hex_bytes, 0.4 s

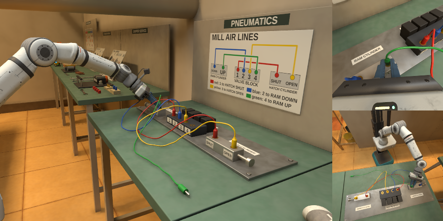R -37 296 1147, 75 66 1, 1 0 -100, 13. Camera 362, 0 27 96, 100 -1 0

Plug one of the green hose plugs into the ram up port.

800800800800800800BB6
